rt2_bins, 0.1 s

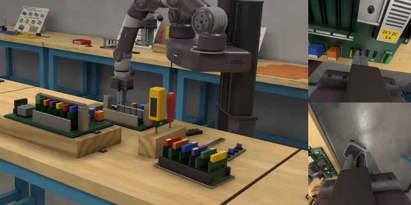R 155 -476 1129, 0 0 -100, -75 -66 0, 40. L 328 -146 896, 0 -1 -100, 66 -75 1, 4. Base. Camera 625 1848 1415, -21 -95 -24, -98 21 4

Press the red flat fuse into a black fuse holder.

0 128 128 128 128 128 128 147 128 128 127 128 128 128 255 128 128 128
